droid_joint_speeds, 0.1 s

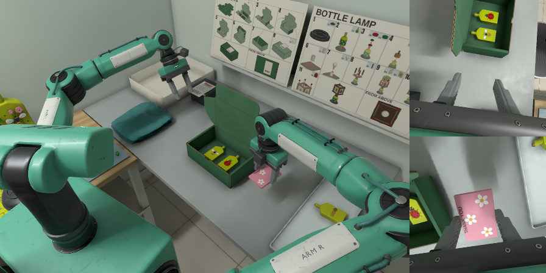R joints 116 38 -112 105 108 -79 81, 562 -164 122, 1 1 -100, -32 -95 -1, 59. L joints 104 41 -93 68 125 -91 -73, 691 255 210, -10 -46 -88, -98 21 0, 56. Torso joints 446. Base. Camera -18 -377 837, 59 45 -67, 57 -82 -5

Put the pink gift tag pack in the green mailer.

[-0.17, -0.67, 0.15, -0.51, 0.11, 0.02, 0.00, 0.59, -0.01, 0.00, 0.00, 0.01, -0.01, 0.02, 0.00, 0.49, 0.009, 0.000, 0.000, 0.00]
